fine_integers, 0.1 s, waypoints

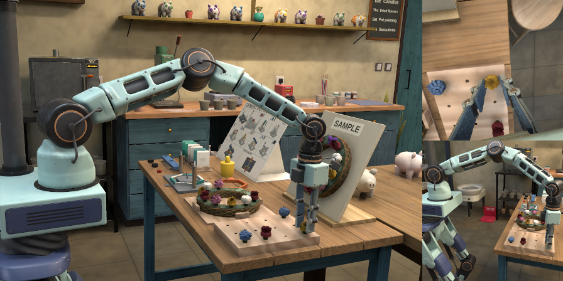R 661 -113 61, 0 0 -100, 8 -100 0, 32. Base. Camera -99 -1051 551, 43 88 -21, 90 -43 3
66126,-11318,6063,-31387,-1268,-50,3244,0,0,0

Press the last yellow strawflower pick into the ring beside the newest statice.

66126,-11311,6030,-31426,-1271,-28,2664,6,-2,-1
